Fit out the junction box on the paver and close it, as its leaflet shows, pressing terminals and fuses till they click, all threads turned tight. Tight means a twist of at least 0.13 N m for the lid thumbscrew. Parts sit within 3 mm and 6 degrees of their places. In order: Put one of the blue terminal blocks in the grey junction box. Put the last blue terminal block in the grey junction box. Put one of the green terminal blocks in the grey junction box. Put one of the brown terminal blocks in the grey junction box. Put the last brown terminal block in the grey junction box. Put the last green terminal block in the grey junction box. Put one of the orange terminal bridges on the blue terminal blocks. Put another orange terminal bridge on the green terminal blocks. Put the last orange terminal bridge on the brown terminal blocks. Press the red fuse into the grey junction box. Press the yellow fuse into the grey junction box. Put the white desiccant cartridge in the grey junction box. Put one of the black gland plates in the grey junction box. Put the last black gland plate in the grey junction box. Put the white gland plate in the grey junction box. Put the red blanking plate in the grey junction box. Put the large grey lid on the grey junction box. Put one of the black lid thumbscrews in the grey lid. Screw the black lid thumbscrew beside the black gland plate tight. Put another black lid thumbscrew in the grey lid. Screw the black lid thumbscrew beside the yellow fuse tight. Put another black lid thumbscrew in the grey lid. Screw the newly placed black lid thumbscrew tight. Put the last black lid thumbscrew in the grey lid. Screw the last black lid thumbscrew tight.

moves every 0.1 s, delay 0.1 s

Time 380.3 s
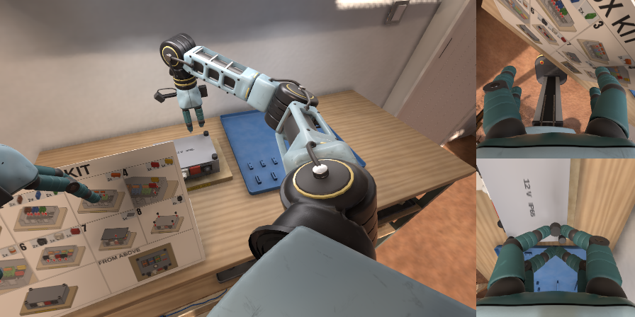C544 R457600394504600502457500590010t518487629i519513630m481504627r481495627e520563357 L429570292500600500551500586112t519566631i519434631m481434631r481566631e411525218 E441545

R422502490503456497500
R438507491503465498500
R458512493502475498500
R477512496
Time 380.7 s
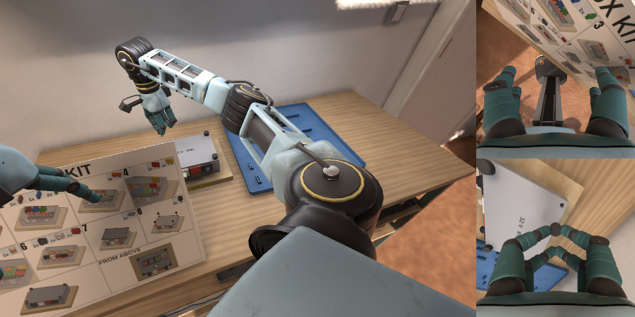C544 R436602391506600505425501566010t518487629i519513630m481504627r481495627e500562353 L429570292500600500551500586112t519566631i519434631m481434631r481566631e411525219 E441545

R490510498
hold
Rt501527485i500457464
hold
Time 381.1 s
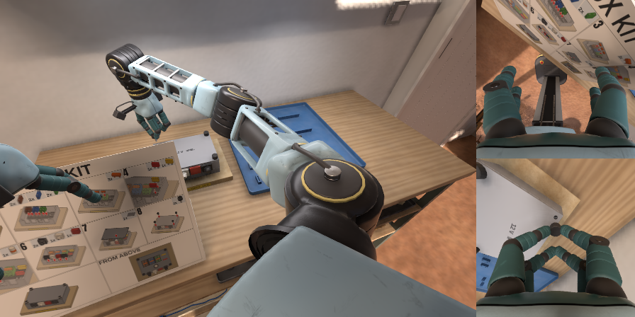C544 R434605391506600506421501562010t518487629i519513630m481504627r481495627e497562351 L429570292500600500551500586112t519566631i519434631m481434631r481566631e411525219 E441545

hold
hold
hold
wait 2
R502499498
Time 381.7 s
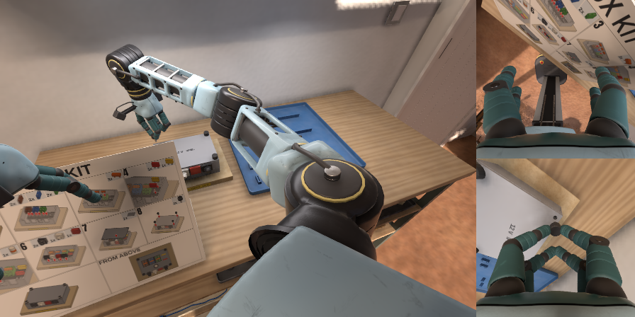C544 R433605391506600506421500562010t519487629i519513630m481504627r481495627e497562351 L429570292500600500551500586112t519566631i519434631m481434631r481566631e411525219 E441545

hold
hold
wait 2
R500500498
R500502497
